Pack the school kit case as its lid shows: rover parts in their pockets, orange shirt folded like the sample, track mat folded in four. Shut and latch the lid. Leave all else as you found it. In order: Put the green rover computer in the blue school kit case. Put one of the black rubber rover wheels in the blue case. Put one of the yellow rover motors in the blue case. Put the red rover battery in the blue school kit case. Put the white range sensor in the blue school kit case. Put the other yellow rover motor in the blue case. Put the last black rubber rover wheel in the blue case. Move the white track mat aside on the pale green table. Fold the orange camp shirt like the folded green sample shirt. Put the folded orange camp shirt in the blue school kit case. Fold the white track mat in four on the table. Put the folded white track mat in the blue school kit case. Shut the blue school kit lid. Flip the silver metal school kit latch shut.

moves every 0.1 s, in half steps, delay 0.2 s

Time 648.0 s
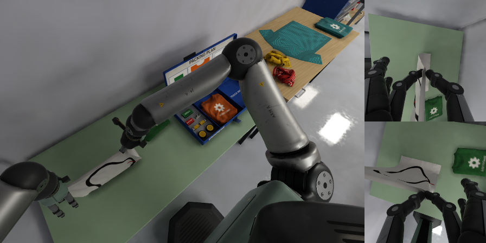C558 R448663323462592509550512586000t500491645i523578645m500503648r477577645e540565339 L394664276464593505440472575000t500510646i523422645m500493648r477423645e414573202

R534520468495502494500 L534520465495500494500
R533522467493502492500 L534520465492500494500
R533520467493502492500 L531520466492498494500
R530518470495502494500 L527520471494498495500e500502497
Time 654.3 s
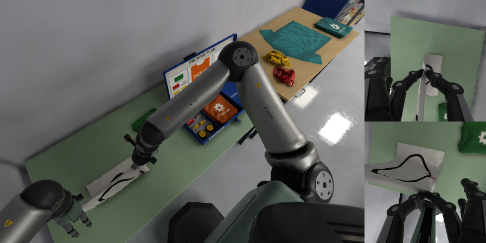C558 R459671310471596503553514583000t500491645i523578645m500503648r477577645e538566340 L405672263471596497437483576000t500510646i523422645m500493648r477423645e413575199

R519504482496500495500 L519504482496500495500e506484502
R523506480495500494500 L521506479496500495500e504490498
R523506480495500494500 L520506477496500495500
R521506479495502494500 L521506476496500495500
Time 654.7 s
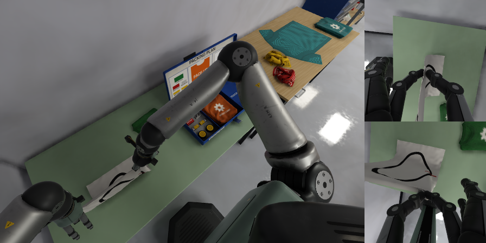C558 R462672307473596500554515583000t500491645i523578645m500503648r477577645e538567340 L407673260473596495437486576000t500510646i523422645m500493648r477423645e414573198

R521506479496502495500 L520506477496498495500
R523506480495500496500 L520508477495498494500
R522506481494500495500 L520506477494500495500
R514502488 L512502487
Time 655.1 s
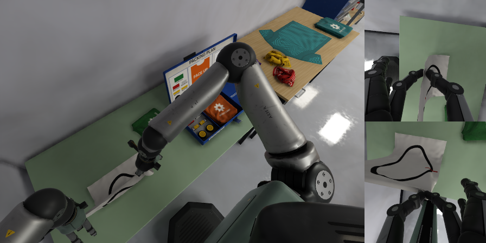C558 R466674302477597497555515582000t500491645i523578645m500503648r477577645e538568340 L411675255477597492435491576000t500510646i523422645m500493648r477423645e413575196

hold
hold
hold
L504498498
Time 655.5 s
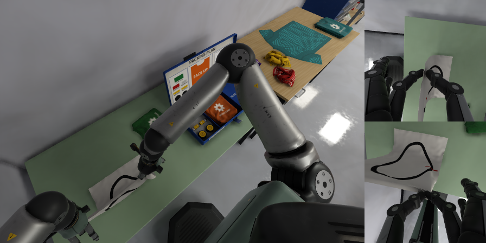C558 R468675300479598495555516582000t500491645i523578645m500503648r477577645e537568340 L413676253479597490435493576000t500510646i523422645m500493648r477423645e413575195

hold
hold
R506504499 L503502500
R504516501e500514497 L503514500e500514503
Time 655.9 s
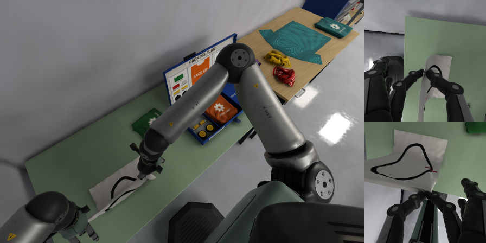C558 R468675300479598495555516582000t500491645i523578645m500503648r477577645e537568340 L413676252479597490435493576000t500510646i523422645m500493648r477423645e413575195

R504530501e500530497 L503528500e502530504
R504540501e498542499 L503540500e500542503
R503548500e496548502 L503548500e498546506
R503550500e494550501 L503550500e498546506
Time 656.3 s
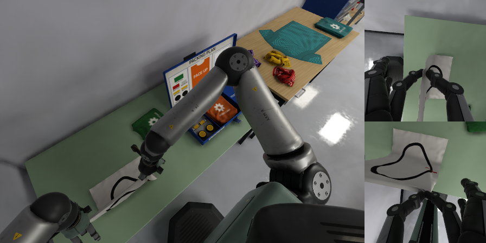C558 R468680300479598495555516582000t500491645i523578645m500503648r477577645e537574340 L413681253479597490435493576000t500510646i523422645m500493648r477423645e413581195

R504544501e497546500 L503544500e499544504
R504540501e499544502 L503538500e499544502
R506536499e499542502 L503536500e499542502
R504534501e500540500 L503536500e500538503
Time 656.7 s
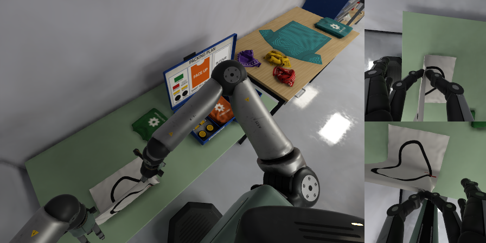C558 R468691300479598495555516582000t500491645i523578645m500503648r477577645e537584340 L413692253479597490435494576000t500510646i523422645m500493648r477423645e413591196

R504540501e498542499 L503540500e500540503
R504542501e497544500 L503540500e499542502
R503538500e497542500 L501536498e499540502
R503532500e500538500 L501530498e500536500
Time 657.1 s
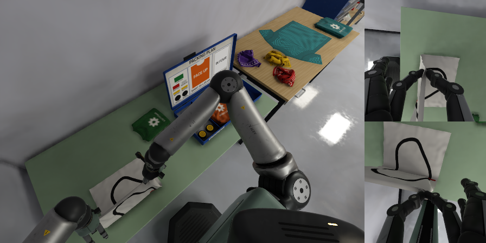C558 R468700300479598495555516582000t500491645i523578645m500503648r477577645e537593340 L413701253479597490435493576000t500510646i523422645m500493648r477423645e413600196

R504522501e504530498 L503522500e504532498
R504508501e504516498
hold
hold
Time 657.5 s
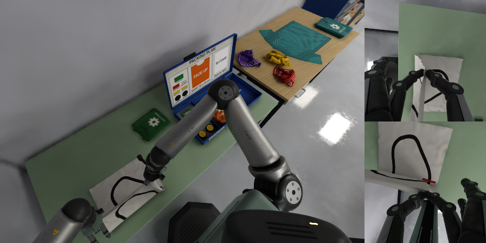C558 R468706300479598495555516582000t500491645i523578645m500503648r477577645e538599340 L413707253479597490435493576000t500510646i523422645m500493648r477423645e413606195

hold
R503500500
hold
hold
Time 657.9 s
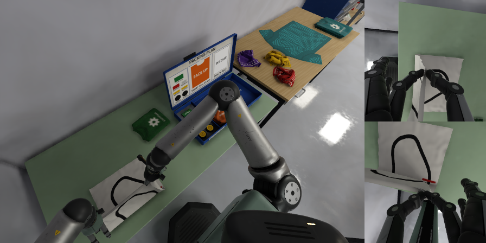C558 R468706300479598495555516582000t500491645i523578645m500503648r477577645e537599340 L413707253479597490435493576000t500510646i523422645m500493648r477423645e413606195

hold
B501500500
B509500500
B521500500
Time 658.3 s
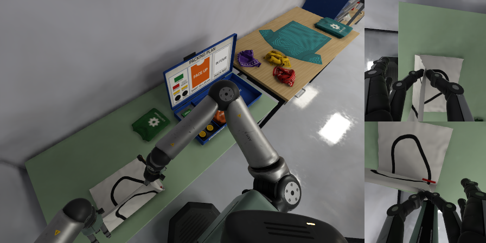C558 R468706300479598495555516582000t500491645i523578645m500503648r477577645e537599340 L413707253479597490435493576000t500510646i523422645m500493648r477423645e413606195

B529500500
B530500500
B523500500
hold
